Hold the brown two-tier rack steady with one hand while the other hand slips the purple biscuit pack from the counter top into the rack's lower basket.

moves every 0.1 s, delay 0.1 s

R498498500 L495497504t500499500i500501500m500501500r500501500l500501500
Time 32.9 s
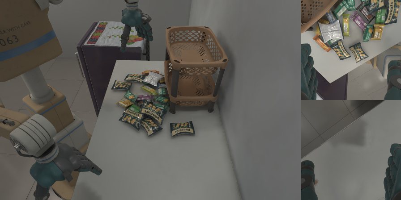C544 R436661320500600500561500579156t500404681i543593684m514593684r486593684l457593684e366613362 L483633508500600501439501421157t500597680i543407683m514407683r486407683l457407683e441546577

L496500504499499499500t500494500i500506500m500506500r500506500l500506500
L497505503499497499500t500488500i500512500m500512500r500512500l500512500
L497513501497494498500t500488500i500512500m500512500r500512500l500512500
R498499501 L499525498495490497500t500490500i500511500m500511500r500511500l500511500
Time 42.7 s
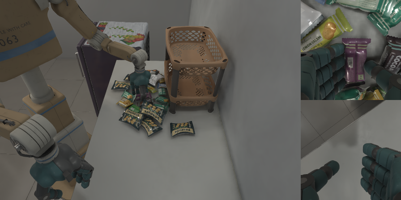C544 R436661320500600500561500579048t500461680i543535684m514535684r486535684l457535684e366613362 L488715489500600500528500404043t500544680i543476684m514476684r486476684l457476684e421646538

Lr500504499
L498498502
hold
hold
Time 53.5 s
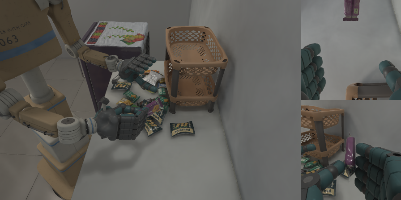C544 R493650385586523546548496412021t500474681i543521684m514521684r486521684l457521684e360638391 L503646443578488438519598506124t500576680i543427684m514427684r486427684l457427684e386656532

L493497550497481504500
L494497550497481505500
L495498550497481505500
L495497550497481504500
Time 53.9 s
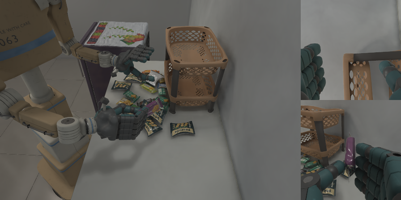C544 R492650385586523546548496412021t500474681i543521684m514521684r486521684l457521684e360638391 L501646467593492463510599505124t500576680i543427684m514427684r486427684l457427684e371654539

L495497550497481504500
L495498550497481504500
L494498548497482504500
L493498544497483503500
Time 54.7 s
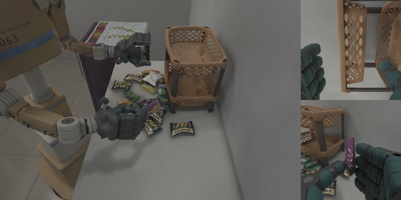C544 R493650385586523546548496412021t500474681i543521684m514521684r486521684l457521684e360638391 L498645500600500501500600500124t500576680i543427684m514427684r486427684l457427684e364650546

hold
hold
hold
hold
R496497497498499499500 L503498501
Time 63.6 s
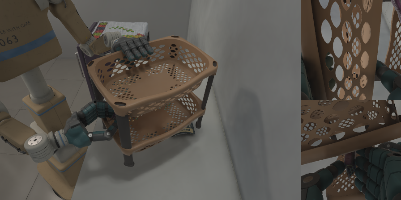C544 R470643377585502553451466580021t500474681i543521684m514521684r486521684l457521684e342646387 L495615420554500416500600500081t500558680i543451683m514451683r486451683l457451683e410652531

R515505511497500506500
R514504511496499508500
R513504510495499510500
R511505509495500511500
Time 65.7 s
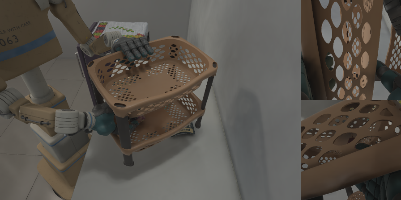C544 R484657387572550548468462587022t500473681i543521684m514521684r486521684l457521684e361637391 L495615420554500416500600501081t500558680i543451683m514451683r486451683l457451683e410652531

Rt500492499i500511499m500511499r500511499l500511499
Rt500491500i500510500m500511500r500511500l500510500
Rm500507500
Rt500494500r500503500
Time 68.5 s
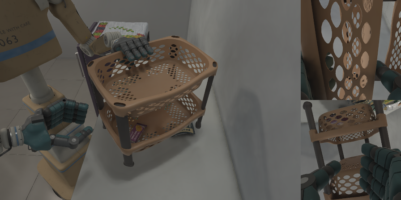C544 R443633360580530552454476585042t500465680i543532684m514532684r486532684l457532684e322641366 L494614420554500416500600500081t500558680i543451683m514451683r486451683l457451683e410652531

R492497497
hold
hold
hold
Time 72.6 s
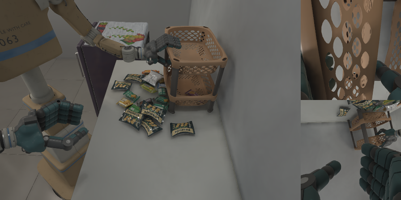C544 R442632359580529552454476585042t500465680i543532684m514532684r486532684l457532684e321641365 L539647503600497505504600499081t500558680i543451683m514451683r486451683l457451683e407646550

L499499501
hold
hold
L498498501500500499500t500489500
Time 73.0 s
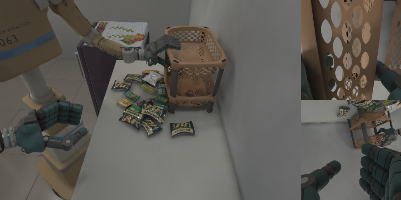C544 R442632359580529552454476585042t500465680i543532684m514532684r486532684l457532684e321641365 L539648503600496504504600500081t500557680i543450683m514450683r486450683l457450683e407646550

L498497501t500496500i500501500m500501500r500501500l500501500
Lt500501500i500499500m500499500r500499500l500499500
L498496501t500501500i500498500m500498500r500498500l500498500
L498495501t500502500i500497500m500497500r500497500l500497500
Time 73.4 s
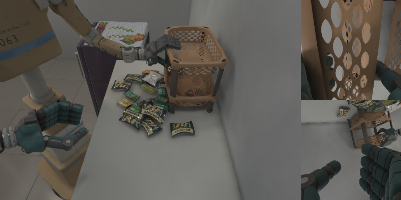C544 R442632359580529552454476585042t500465680i543532684m514532684r486532684l457532684e321641365 L539648503600496504504600500084t500559680i543450683m514450683r486450683l457450683e408646551

L497494500t500502500i500497500m500497500r500497500l500497500
L494494500t500504500i500493500m500493500r500493500l500493500
L490494499t500510500i500488500m500488500r500488500l500488500
L484494499t500516500i500483500m500483500r500483500l500483500
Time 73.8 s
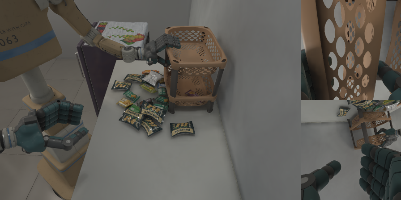C544 R442632359580530552454476585042t500465680i543532684m514532684r486532684l457532684e321641365 L539647503600496504504600500091t500563680i543447683m514447683r486447683l457447683e407646551

L477495499t500517500i500486500m500486500r500486500l500486500
L466497499t500510500
L458498498t500501500
L452498498t500497500
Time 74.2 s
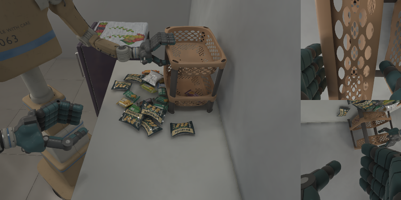C544 R441632359580529552454476585042t500465680i543532684m514532684r486532684l457532684e321641365 L529646503600496504504600500122t500578680i543430684m514430684r486430684l457430684e399647552

L450498497500500500500t500496500
L452499497
L456499498
L467499498
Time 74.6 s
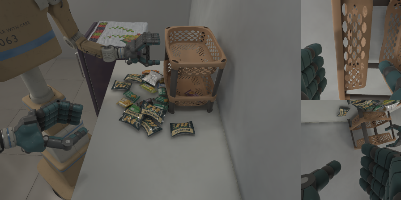C544 R441632359580529552454476585042t500465680i543532684m514532684r486532684l457532684e321641365 L509646502600496505504600500121t500575680i543429683m514429683r486429683l457429683e378650550

L479499499
L491499500
hold
hold
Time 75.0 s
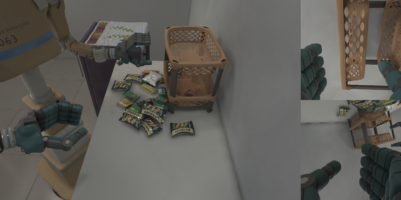C544 R441632359580529552454476585042t500465680i543532684m514532684r486532684l457532684e321640365 L499646501600496504504600500120t500575680i543429683m514429683r486429683l457429683e365651545

hold
hold
hold
hold
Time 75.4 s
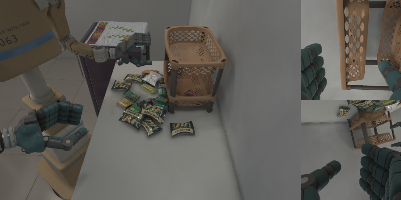C544 R442632359580529552454476585042t500465680i543532684m514532684r486532684l457532684e321641365 L499646501600496504504600500120t500575680i543429683m514429683r486429683l457429683e365650546

hold
hold
hold
hold
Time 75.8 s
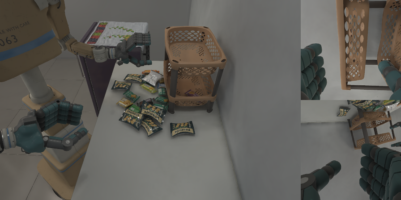C544 R441632359580529552454476585042t500465680i543532684m514532684r486532684l457532684e321641365 L499646501600496504504600500120t500575680i543429683m514429683r486429683l457429683e365650546

hold
hold
hold
hold
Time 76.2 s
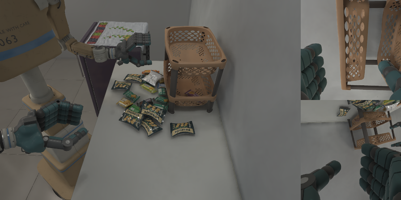C544 R441632359580529552454476585042t500465680i543532684m514532684r486532684l457532684e321641365 L499646501600496504504600500120t500575680i543429683m514429683r486429683l457429683e365650546

done
